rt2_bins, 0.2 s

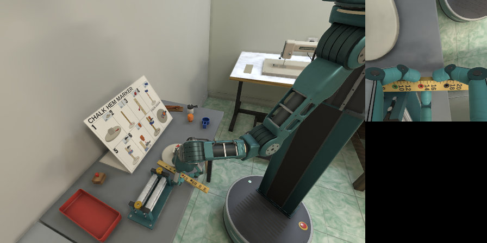R 479 -215 816, 1 -1 -100, 21 98 -1, 26, tips 0 -20 135, 18 10 136, -21 12 136. Base. Camera 716 137 1462, -44 -64 -63, -80 60 -5

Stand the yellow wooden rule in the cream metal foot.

0 127 128 138 126 122 121 236 128 128 128 128 128 128 128 128 128 128 128 128
